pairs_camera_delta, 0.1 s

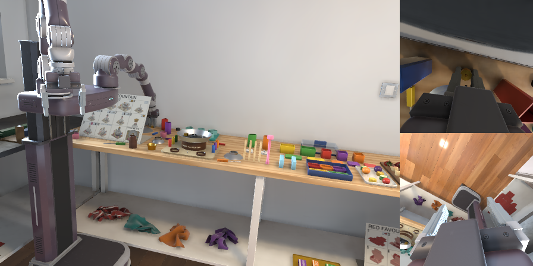R -426 -69 955, -6 96 26, -87 8 -49, 94. L -341 -57 2184, -1 87 49, 97 12 -20, 26. Base. Camera 1337, 6 -97 -25

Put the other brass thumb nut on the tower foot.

R: position x=+0 y=+0 z=+0 rotation rx=+0.1 ry=+0.0 rz=+0.0 | L: position x=+0 y=-3 z=-1 grip=-6 | base forward=+0 left=+0 turn_left=+0.0
